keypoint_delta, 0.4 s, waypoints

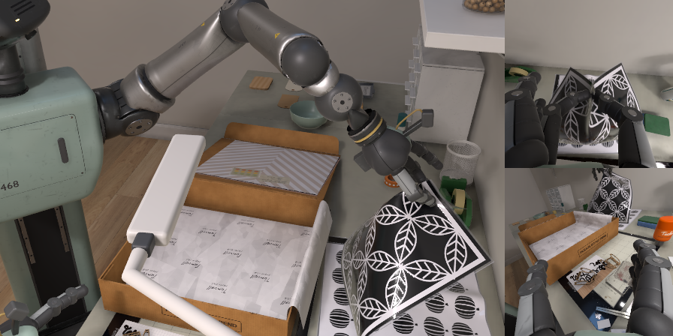R -238 641 546, 81 22 55, 54 10 -83, 126, tips 0 -75 145, 23 74 147, 0 74 147, -23 74 147. L 303 521 732, 70 70 -16, -22 1 -97, 0, tips 0 13 144, 23 -78 145, 0 -5 143, -23 -78 145. Camera 766, 0 54 84, 100 -1 0

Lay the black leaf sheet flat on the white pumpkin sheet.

R500500500501500500501500500 L593616480492508501492508501t500487494i500499500m500515493r500499500
